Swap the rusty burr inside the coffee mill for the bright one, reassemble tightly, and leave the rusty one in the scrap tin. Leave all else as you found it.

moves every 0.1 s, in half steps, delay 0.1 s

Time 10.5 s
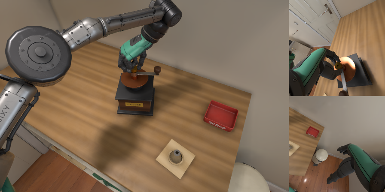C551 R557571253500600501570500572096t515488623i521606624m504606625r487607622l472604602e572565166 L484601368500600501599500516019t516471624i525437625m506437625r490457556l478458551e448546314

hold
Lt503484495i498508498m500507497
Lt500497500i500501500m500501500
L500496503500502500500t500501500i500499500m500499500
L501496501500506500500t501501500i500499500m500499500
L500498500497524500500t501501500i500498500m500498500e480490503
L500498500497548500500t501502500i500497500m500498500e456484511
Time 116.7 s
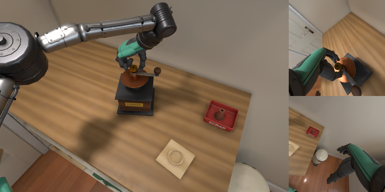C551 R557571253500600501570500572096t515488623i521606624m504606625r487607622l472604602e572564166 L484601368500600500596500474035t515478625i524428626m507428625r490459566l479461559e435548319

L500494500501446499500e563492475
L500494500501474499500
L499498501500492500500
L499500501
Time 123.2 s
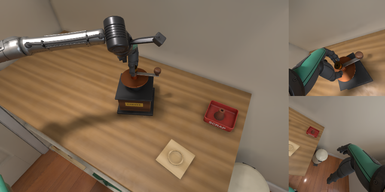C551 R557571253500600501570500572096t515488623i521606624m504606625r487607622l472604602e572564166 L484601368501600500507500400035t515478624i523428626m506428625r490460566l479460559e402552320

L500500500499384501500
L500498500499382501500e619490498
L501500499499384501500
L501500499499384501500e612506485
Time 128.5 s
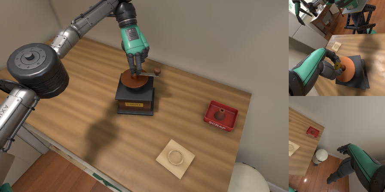C551 R557571253500600501570500572096t515488623i521606624m504606625r487607622l472604602e572564166 L484600368500600500461500592023t516472624i525435626m507433626r490457556l478458550e437560322

L500500500500468500500t500502500i500498500m500498500e438490509
L497500500500440500500t499506500i500494500m500495500r500501502l500501501
L496500499499412499500i499494499m500496500r500502506l501502505
Re500498500 L497500497500392497500i499496500r500501505l500502504e349496493
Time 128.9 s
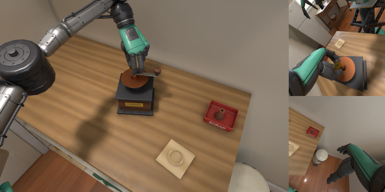C551 R557571253500600501570500572096t515488623i521606624m504606625r487607622l472604602e572564166 L484601368499600500443499582028t516474624i525432626m507430625r490457556l478459551e426559323

L499500496500384497500r500501503l500500505
L501500496500384497500r500500502l500501504
L503498497500386497500r500500502l501501504
L501500499500390497500r500500502e429504473
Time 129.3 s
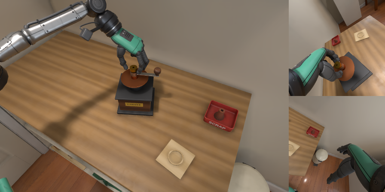C551 R557571253500600501570500572096t515488623i521606624m504606625r487607622l472604602e572564166 L483601368499600500402499519035t515478624i524428626m507428626r490459561l478460557e399559320

L501500499500394497500r500500502
L501498499501398499500r500500502l500500501
L501500499500398500500r500500502
L503498500500396500500e517474503
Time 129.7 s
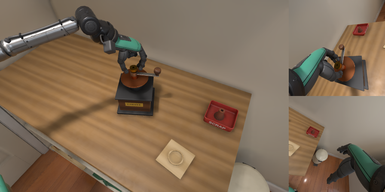C551 R557571253500600501570500572096t515488623i521606624m504606625r487607622l472604602e572564165 L483600368500600500415500447035t515478624i524428626m507428626r490459564l479461559e388559316

L503498500500390500500r500501501
L501498501501386501500
L500500500501384501500e582452516
L500498503501382501500
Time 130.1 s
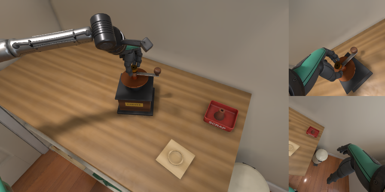C551 R557571253500600501570500572096t515488623i521606624m504606625r487607622l472604602e572564165 L484600368501600500475500403035t515478624i524428626m507428626r490460566l478461560e395554318

L500498503500382503500
L500500500499384501500e613476507
L500500500499384501500
L500498500499384501500
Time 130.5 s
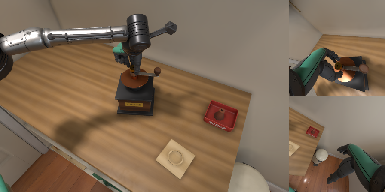C551 R557571253500600501570500572096t515488623i521606624m504606625r487607622l472604602e572564165 L484600368501600500553500415035t515478624i524428626m507428626r490460566l478461560e415546320

L501498499499384501500e610512493
L501502499499386501500e613500478
L501500499499402501500e601494470
L501496499500426500500e583492469
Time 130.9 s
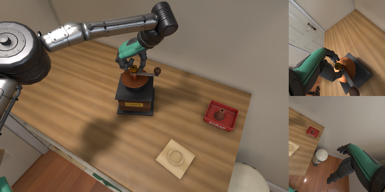C551 R557571253500600501570499572096t515488623i521606624m504606625r487607622l472604602e572564166 L484601368500600500598500481035t515478624i524428626m507428626r490460566l478461560e437547318

L500494500500458500500
hold
L497500500500498500500
hold
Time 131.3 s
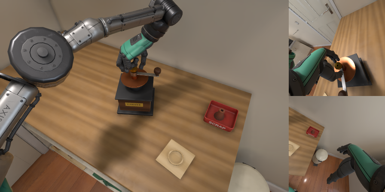C551 R557571253500600501570500572096t515488623i521606624m504606625r487607622l472604602e572564165 L484600368500600500599500517035t515478624i524428626m507428626r490460566l478461560e449547314

hold
hold
Lt500496501i500505500m500505500
L500502500500502500500t500491501i500506500m500506500
Lt500495500i500506500
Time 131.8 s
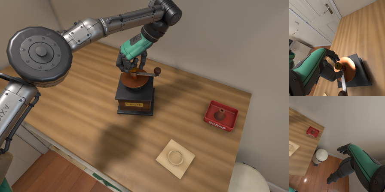C551 R557571253500600501570500572096t515488623i521606624m504606625r487607622l472604602e572564165 L484600368500600500599500516031t515477625i524430626m507430626r490460566l478461560e448547315

L500500500500504500500t500494500i500506500m500506500
L500498500500506500500t500496498i500502499m500502499
L499498499500512500500t501485496i499506498m499506497r500500498l501499498
L499500499500534500500t502476491i498510496m499510495r500500497
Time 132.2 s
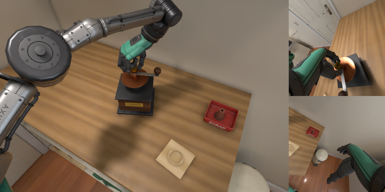C551 R557571253500600501570500572096t515488623i521606624m504606625r487607622l472604602e572564165 L484601368500600500599500514022t515472625i524435626m507434626r490460566l478461560e448546315

L499498499500562500500t503472489i498513496m499512495l501500497
L499498499500588500500t502473490r500500497l501500497e421468510
L496498499499602499500m500512495r500500497e403482517
L496500499499610499500i498513496r500500497l500500498e389496517
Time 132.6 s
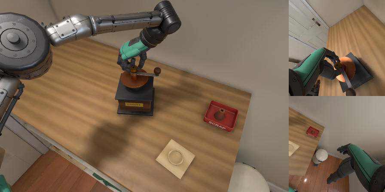C551 R557571253499600501570500572096t515488623i521606624m504606625r487607622l472604602e572564165 L484601368500600500594501466019t516470624i524436625m506435625r490460562l479461556e433540317

L497500500500612500500r500500497l500500498e386510515
L499500499500612500500e380536515
L499500499500612500500m500511496r500499497l500499498e381560513
L497500500500612500500
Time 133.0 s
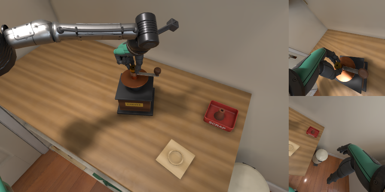C551 R557571253500600501570500572096t515488623i521606624m504606625r487607622l472604602e572564165 L484601368500600500551500414019t516470624i523436625m506436624r491460559l479461554e416543319

L497500500500612500500
L497500500499612499500t501473490r499499499l500499499
L497502500499612499500e425544483
L497502500499610499500
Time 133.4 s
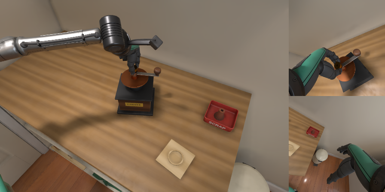C551 R557571253500600501570500572096t515488623i521606624m504606625r487607622l472604602e572564166 L484600368499600500474500403019t516470624i523436625m506435625r490459557l479459552e395554318

L497502500499606499500t500474490r500499499l500499499
L499502501499602499500
L499502501499602499500e511504505
L499500501499604499500
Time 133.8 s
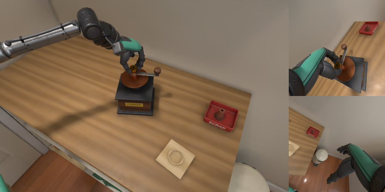C551 R557571253500600501570500572096t515488623i521606624m504606625r487607622l472604602e572564165 L484600368499600500415499447019t515469624i523436625m506435625r490458556l478458551e388560316

L497500503499606499500
L499500501500608500500
L500500503500610500500e601492528
L500498503499612501500
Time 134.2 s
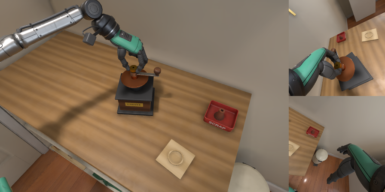C551 R557571253500600501570500572096t515488623i521606624m504606625r487607622l472604602e571564165 L483601368500600500402500518019t514469624i523436625m506435625r490458556l478458551e398559320

L500498503499610501500
L501498501500600500500t502475490m499513494r500499500
L500498500500580500500
L500496500500554503500
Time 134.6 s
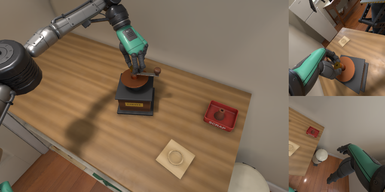C551 R557571253500600501570500572096t515488623i521606624m504606625r487607622l472604602e572564165 L483601368501600500441501581019t515469624i524435625m506435625r490458556l478458551e424559324

L501496499500526503500
hold
L499496499
hold
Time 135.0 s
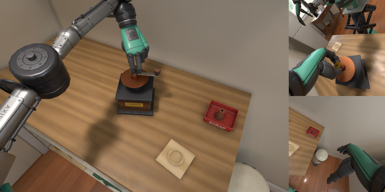C551 R557571253500600501570500572096t515488623i521606624m504606625r487607622l472604602e571563165 L484601368501600499462501593019t515469624i523435625m505435625r490457556l478458551e438561322

Lt500486496i499508498m500507498
L500496497501498501500t500499500i500501500m500501500
Lt500501500i500499500m500499500
L499498499500498500500t500501500i500498500m500498500
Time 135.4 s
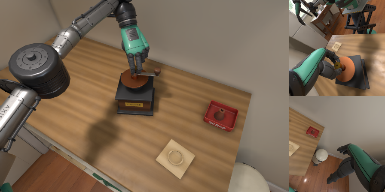C551 R557571253500600501570500572096t515488623i521606624m504606625r487607622l472604602e571563165 L484601368500600500462500593020t515470624i524435625m505435625r490457556l478458551e438560322

L500500500500488500500t500501500i500498500m500498500
L500500500500468500500t500502500i500497500m500497500e439492511
L497500500500440500500t500507500i500495500m500495500r500502502l500501501
L496500499500412500500m501496500r500503504l501502505
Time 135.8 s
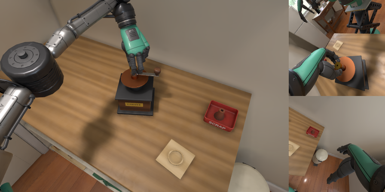C551 R557571253500600501570500572096t515488623i521606624m504606625r487607622l472604602e572564165 L484601368500600500453500588025t515473625i524433626m505432625r490457556l478458551e432560323

L496500499501394499500t500504500r500502506l500501503e350494494
L499500499500386497500l501502505
L500498497500384497500r500500503l500501504
L501500496500388497500r500500502
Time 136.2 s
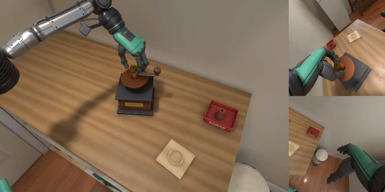C551 R557571253500600501570499572096t515488623i521606624m504606625r487607622l472604602e571563165 L483601368499600500408499538035t515479625i524428626m506428625r490460562l478460555e404558322

L503500497501394499500r500500502l500500502e427502471
L501500499501398499500r500500502l501500502
L501498499501398499500r500500502
L501498499501396499500r500500502
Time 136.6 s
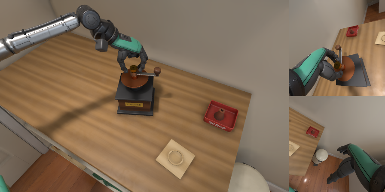C551 R557571253500600501570500572096t515488623i521606624m504606625r487607622l472604602e571563165 L483601368499600500407499464035t515479625i524428626m506428625r490460564l478461559e389559317

L503498500501394499500
L501498501500392500500
L501500501500388500500
L501500501501384501500e582458518
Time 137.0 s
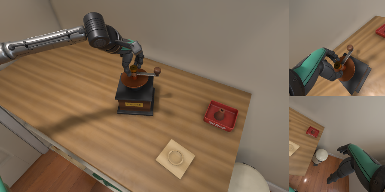C551 R557571253500600501570500572096t515488623i521606624m504606625r487607622l472604602e571563165 L484601368501600500455500411035t515479625i524428626m506428625r490460566l479461560e391557317

L501498501501382501500
L501496501500382503500e611462512
L501498499499384501500e615466505
L500500500499384501500
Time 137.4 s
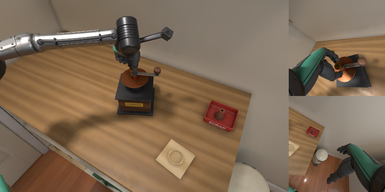C551 R557571253500600501570500572096t515488623i521606624m504606625r487607622l472604602e572564165 L484601368501600500534500406035t515479625i524428626m506428625r490460566l479461560e409550321

L500498500499384501500e612496497
L501498499499384501500
L501502499497384503500e613502478
L499504499499400501500e606490471
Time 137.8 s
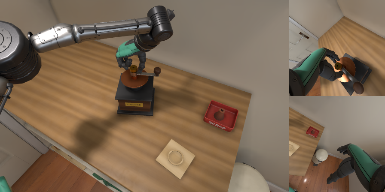C551 R557571253500600501570499572096t515488623i521606624m504606625r487607622l472604602e571563165 L484600368501600501592500460035t515479625i524428626m506428625r490460566l479461560e431548320

L501494501500424500500e584486465
L500494500501456499500
L500494500501482499500e524498493
hold
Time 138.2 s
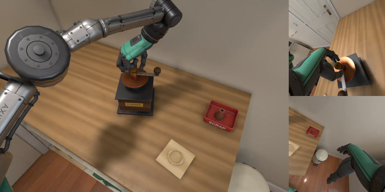C551 R557571253500600501570500572096t515488623i521606624m504606625r487607622l472604602e572564165 L484601368500600500599500516035t515479625i524428626m506428625r490460566l479461560e448547315

hold
hold
hold
L500500500
Lt500495500i500504500m500504500
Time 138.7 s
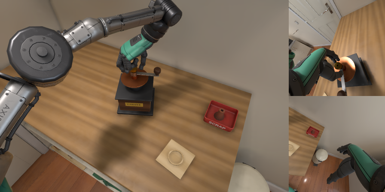C551 R557571253500600501570500572096t515488623i521606624m504606625r487607622l472604602e571564165 L484601368500600500599500517035t515479625i524428626m506428625r490460566l479461560e448546314

Lt500494500i500506500m500505500
L500500500500502500500m500505500
Lt500495500i500506500m500505500
L501500499500504500500t500495500m500505500
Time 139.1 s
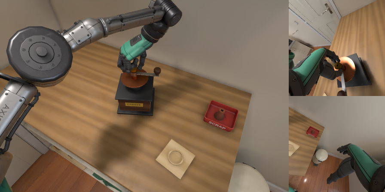C551 R557571253500600501570500572096t515488623i521606624m504606625r487607622l472604602e571564165 L484601368500600500599500516025t515473625i524434626m506433625r490460566l479461560e448546314

L501500499500506500500t500493498i499504499m500503499r500500499l500500499
L500500500500516500500t501483494i499509497m500508496r500500497l500500497e485494504
L500500500500540500500t502473489i498514495m499512494
L499500499500568500500r500500497
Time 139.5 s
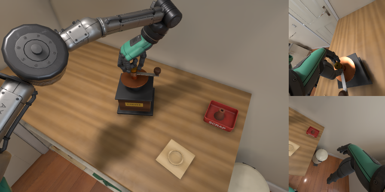C551 R557571253500600501570500572096t515488623i521606624m504606625r487607622l472604602e572564165 L484601368500600500600500507020t516471624i524435625m506435625r490460564l479461558e447546315

L497500497500592500500t502474490i498514495m499513495r500500497l501499497e421464510
L497500497500604500500e403480514
L497500497500610500500t500474490r500500497e390498516
L497500497500612500500r500500497l500500498e383520517
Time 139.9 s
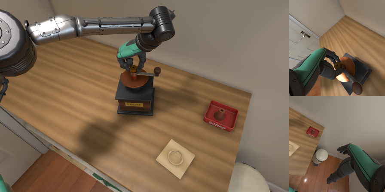C551 R557571253499600501570500572096t515488623i521606624m504606625r487607622l472604602e571564165 L484601368500600500584500445019t517470624i524437625m505435625r490460561l479460555e432540317

L497500497499614501500e381542516
L499500499500612500500r500499497l500500498e383560512
L496502499500612500500
L496500499499612499500
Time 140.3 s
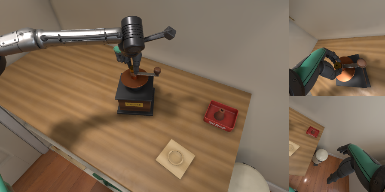C551 R557571253500600501570500572096t515488623i521606624m504606625r487607622l472604602e572564166 L484601368500600500519500402018t517469624i524437625m505435625r491460558l479460553e409547320

L497500500499612499500r499499499l500499499
L497502500500612500500
L497502500500608500500
L497502500499604499500t500475490m501514494r500498499l500499499e473520491
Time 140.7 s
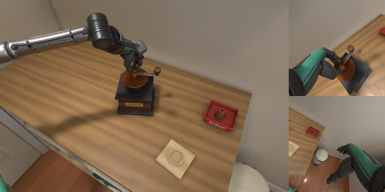C551 R557571253500600501570500572096t515488623i521606624m504606625r487607622l472604602e572564165 L484601367499600500444500417018t516469624i525437625m505435625r490459556l478459552e391557317

L496502501499602499500
L497500503499602499500
L497500503499604499500
L499500501499606499500
